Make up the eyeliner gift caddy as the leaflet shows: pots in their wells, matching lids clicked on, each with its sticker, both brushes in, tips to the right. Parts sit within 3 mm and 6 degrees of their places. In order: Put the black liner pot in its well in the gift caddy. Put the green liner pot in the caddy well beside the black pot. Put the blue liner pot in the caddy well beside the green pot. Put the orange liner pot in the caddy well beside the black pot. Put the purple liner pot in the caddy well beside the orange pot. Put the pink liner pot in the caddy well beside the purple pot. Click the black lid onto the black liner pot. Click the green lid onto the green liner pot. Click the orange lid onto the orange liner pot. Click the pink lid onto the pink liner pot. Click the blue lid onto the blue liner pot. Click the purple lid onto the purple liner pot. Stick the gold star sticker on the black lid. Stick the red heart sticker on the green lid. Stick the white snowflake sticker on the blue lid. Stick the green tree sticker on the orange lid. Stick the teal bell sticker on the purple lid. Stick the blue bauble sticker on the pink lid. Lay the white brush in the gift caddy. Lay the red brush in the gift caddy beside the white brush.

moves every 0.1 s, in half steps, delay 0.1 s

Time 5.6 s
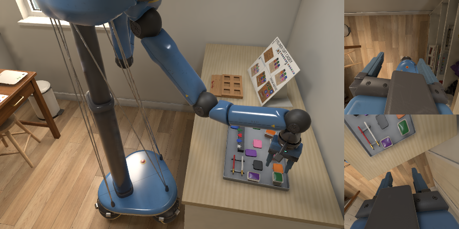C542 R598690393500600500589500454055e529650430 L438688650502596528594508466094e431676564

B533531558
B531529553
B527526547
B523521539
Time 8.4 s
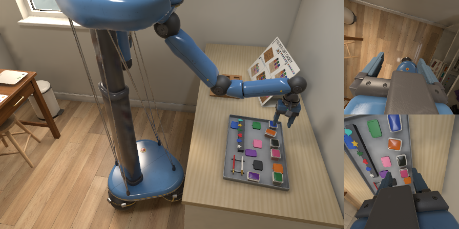C542 R629711462500600500597500477055e555668487 L412709672495596528599508490094e426695589

R500540500e500542500 L500540500e500542502
R500540500e500542500 L500540500e500542502
R498538500e500542500 L498538500e500542502
R498530500e502540498 L498530500e499540506
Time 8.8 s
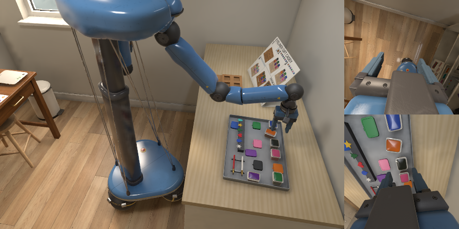C542 R629721462500600500597500477055e555678487 L412718672495596528599508490094e426704589

R500516500e502526498 L500516500e498528508
hold
R500500500
hold
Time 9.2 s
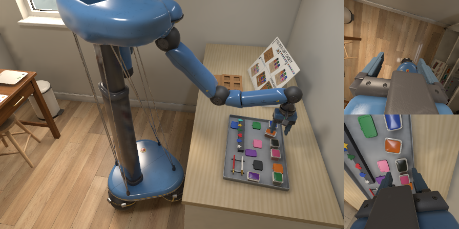C542 R629723462500600500597500477055e556683487 L412721672495596528599508490094e426710590

hold
hold
R498518491
R497538485
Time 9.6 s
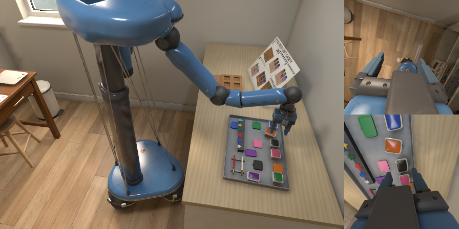C542 R629724462500600500597500477055e555683487 L412721672495596528599508490094e426710590

R496548489500502500500
R499546496
R500534498
R500520500
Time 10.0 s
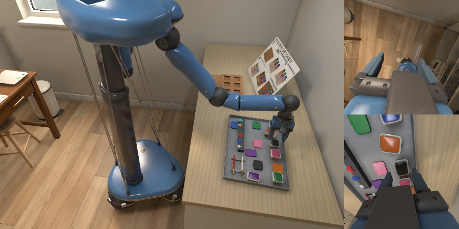C542 R629734460500600500597500476055e554684486 L412721672495596528599508490094e426710590

R500510502
hold
hold
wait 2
R500506500
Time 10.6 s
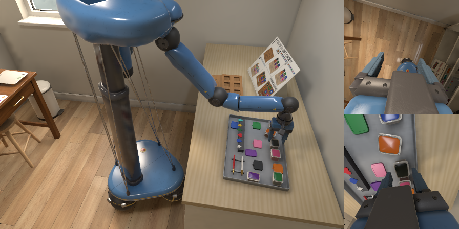C542 R629736460500600500597500476055e554685487 L412721672495596528599508490094e426710590

R500512498500502500500
R498520498
R500524500
R500522500
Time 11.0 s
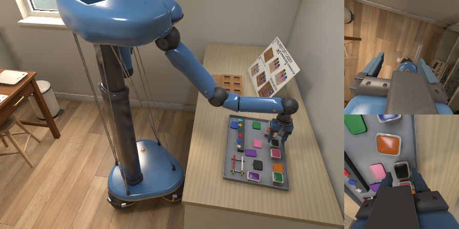C542 R629739459500600500597500475055e554685486 L412721672495596528599508490094e426710590

R500514500
hold
hold
R500500500500500500481
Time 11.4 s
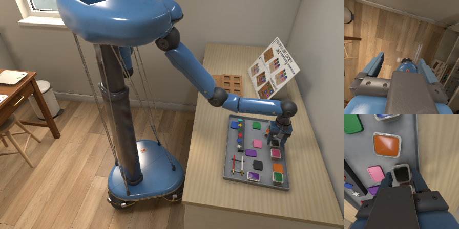C542 R629742460500600500597500475055e553685487 L412721672495596528599508490094e426710590

R500500500
hold
hold
hold
hold
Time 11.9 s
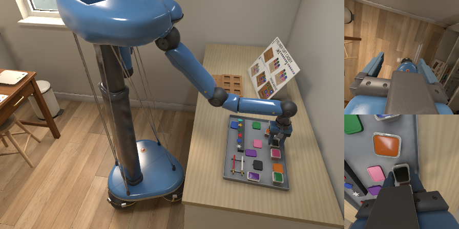C542 R629742460500600500597500475042e553685487 L412721672495596528599508490094e426710590

R500500500500500500493
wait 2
R500472500
R498446508
R493444542
R490458580
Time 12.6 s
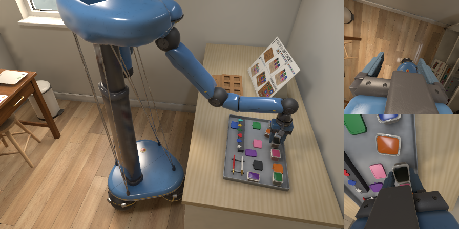C542 R629736460500600500597500475042e553685487 L412721672495596528599508490094e426710590

R486474605500498502500
R485492620
R484500623502498500500
R485500621502498500500
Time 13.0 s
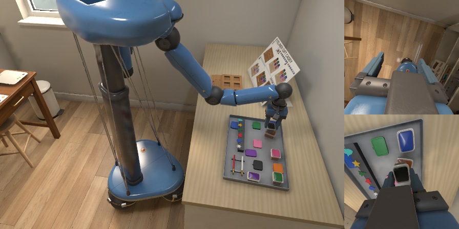C542 R626730481500600499597500476042e550690497 L412721672495596528599508490094e426710590

R483500621
R483500621502498500500
R484498623
R485500621500498500500
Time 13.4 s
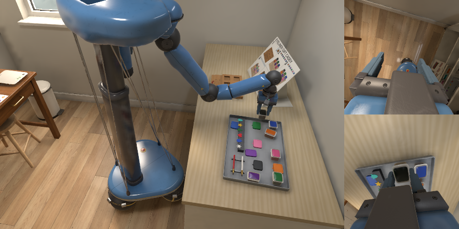C542 R623730508500600500597500477042e546694508 L412721672495596528599508490094e426710590

R485500621500498500500
R485500621
R485498621502498500500
R483498619
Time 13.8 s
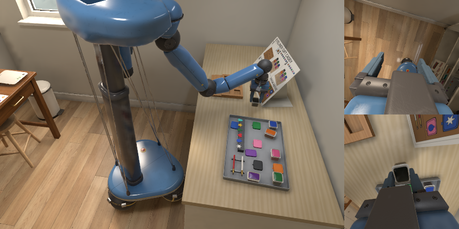C542 R620730535500600499598500478042e545694519 L412721672495596528599508490094e426710590

R485498621502498500500
R485500621
R485500621500498500500
R485498621
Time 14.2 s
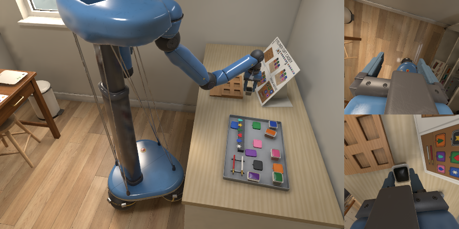C542 R617730562500600500598500480042e546690531 L412721672495596528599508490094e426710590

R485498621502498500500
R483498621502498498500
R484498617
R485502609500498500500
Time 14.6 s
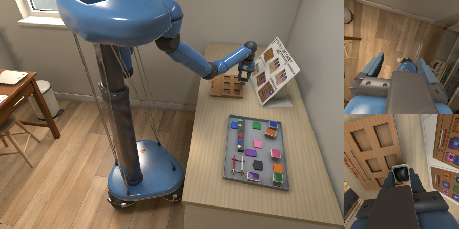C542 R614730589500600500598500481042e549682545 L412721672495596528599508490094e426710590

R489510590
R492518566
R496520538
R499518516502500498500
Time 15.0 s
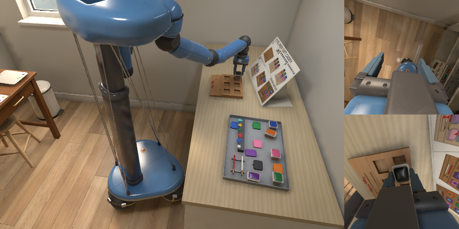C542 R611733609499600499598501482042e551670557 L412721672495596528599508490094e426710590

R501510504
hold
R502500498
hold
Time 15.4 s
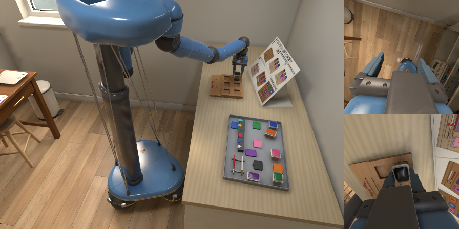C542 R611735612500600500598500482042e552668559 L412721672495596528599508490094e426710590

R500500500
hold
hold
R498502498
R499508496
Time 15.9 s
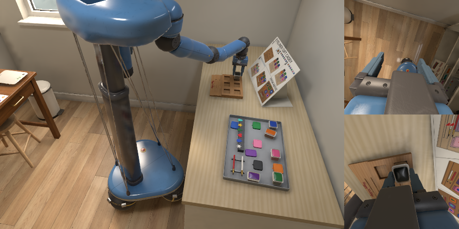C542 R611736612500600500598500482042e552668559 L412721672495596528599508490094e426710590

R501514496
R500516498
R500514500
R500512502500500500510
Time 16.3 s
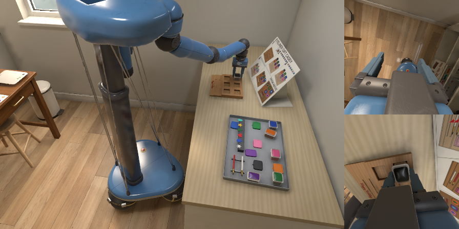C542 R611739611500600500598500482042e552668558 L412721672495596528599508490094e426710590

hold
hold
R500500502
hold
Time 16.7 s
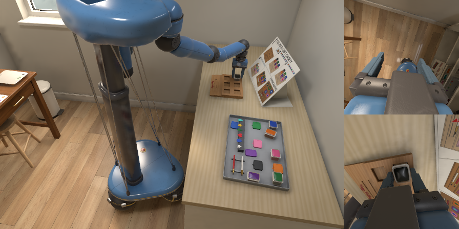C542 R611740611500600500598500482052e553667559 L412721672495596528599508490094e426710590

hold
R500500498
hold
hold
hold
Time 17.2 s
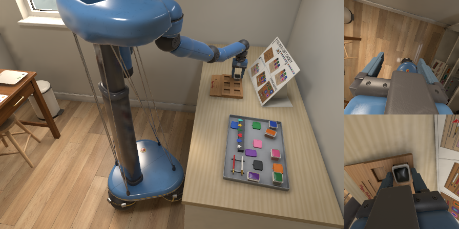C542 R611740611500600500598500482052e553667559 L412721672495596528599508490094e426710590

R500486500
R499474494500500500503
R500472463
R501476425
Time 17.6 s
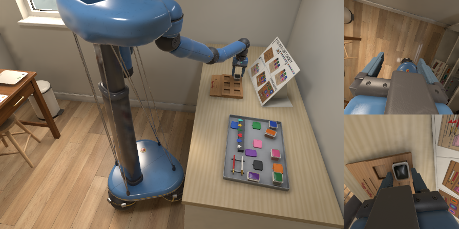C542 R611736610500600500598500482052e552669558 L412721672495596528599508490094e426710590

R504486395500502500500
R505494376
R505500370
R505502370
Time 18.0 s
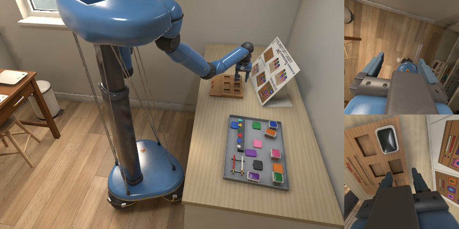C542 R612733586500600500598500481055e547684544 L412721672495596528599508490094e426710590

R505502370500502502500
R505500370
R505500368
R505502370
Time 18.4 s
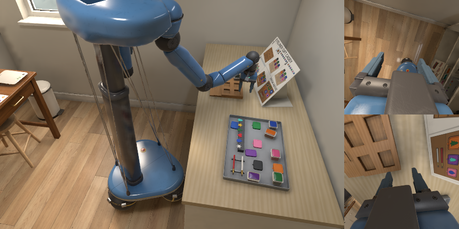C542 R613734558500600501598500480055e542694529 L412721672495596528599508490094e426710590

R505502370498502500500
R505500370
R503500370
R504500372
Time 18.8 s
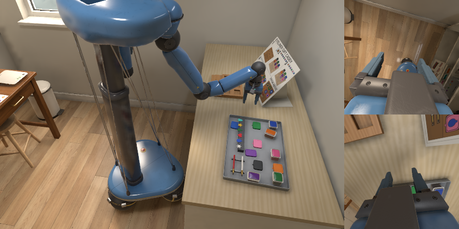C542 R613734530500600501598500480055e538698517 L412721672495596528599508490094e426710590

R504500372
R505500370498502500500
R505500370
R506500373
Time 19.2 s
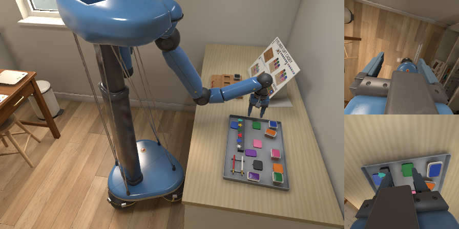C542 R614734502500600501598500479055e537699507 L412721672495596528599508490094e426710590

R506498373
R504498372
R504500372500502500500
R504500372
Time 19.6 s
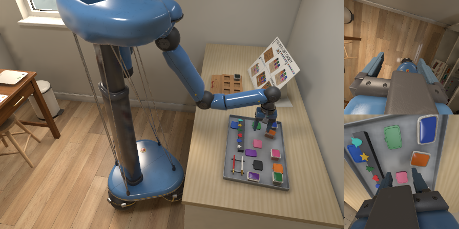C542 R614734473500600501598500479055e540697496 L412721672495596528599508490094e426710590

R504498372498502500500
R504498372
R506500373
R506500373498502500500
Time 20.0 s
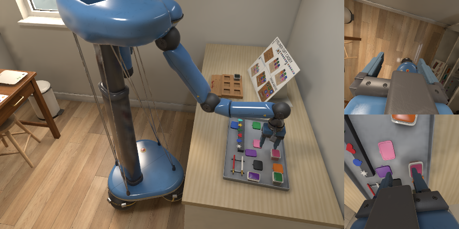C542 R615734445500600501597500477055e545691483 L412721672495596528599508490094e426710590

R505498376
R504498382
R504502401
R504506423
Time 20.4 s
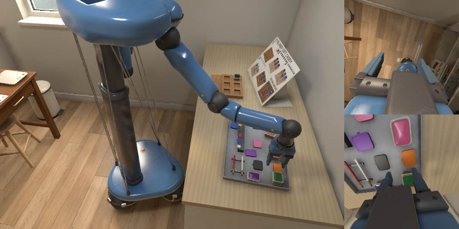C542 R615734419500600501597501477055e550679468 L412721672495596528599508490094e426710590

R504510450
R503510474
R502506490
R502502498
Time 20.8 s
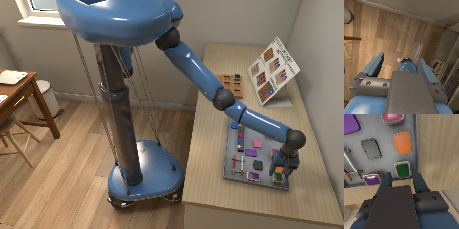C542 R615736409500600500597500477055e554668459 L412721672495596528599508490094e426710590

hold
hold
hold
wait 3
R502500502
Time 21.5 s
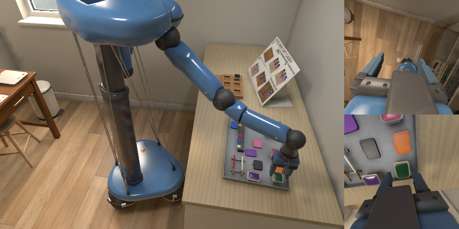C542 R616737409500600500597500477055e554668459 L412721672495596528599508490094e426710590

hold
R500498500
hold
hold
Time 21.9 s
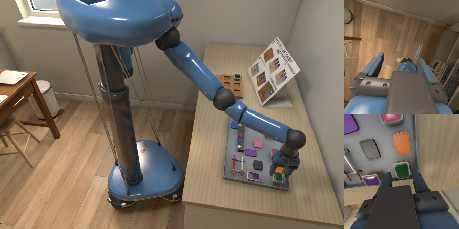C542 R616737409500600500597500477055e554668459 L412721672495596528599508490094e426710590

R502518500
R504532501
R502526500 L500500500
R502512498
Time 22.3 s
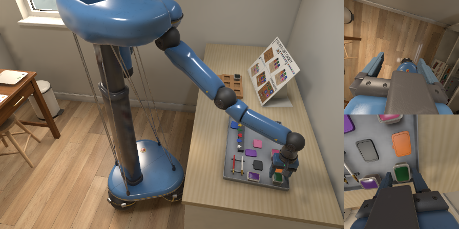C542 R616741409500600500597500477055e555665458 L412721672495596528599508490094e426710590

R500506500
hold
hold
R500498500500502500481
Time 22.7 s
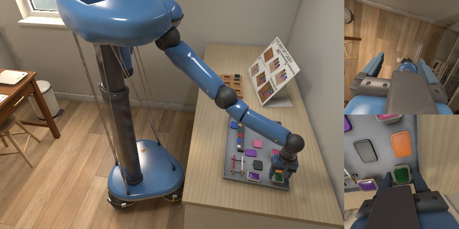C542 R616742409500600500597500477055e556664458 L412721672495596528599508490094e426710590

hold
hold
hold
hold
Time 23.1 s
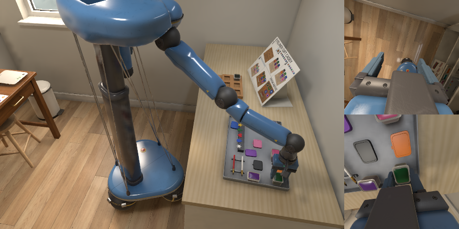C542 R616742409500600500597500476042e556664458 L412721672495596528599508490094e426710590

hold
R500500500500498500493
hold
R500500500500500500500
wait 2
R500486500
